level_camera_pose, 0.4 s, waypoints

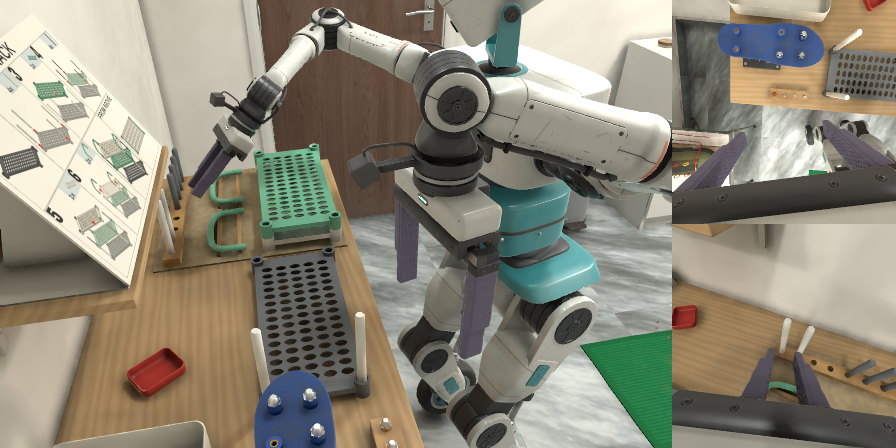R -344 605 1068, -65 71 -28, -39 0 92, 32. L 94 441 476, 0 100 0, -39 0 92, 128. Base. Camera 786, -3 56 83, 100 5 0
R414651517435571472461500592032 L524610369500600500461500592128 B500500500

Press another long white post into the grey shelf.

R400651523433571479470500595032 L523610369
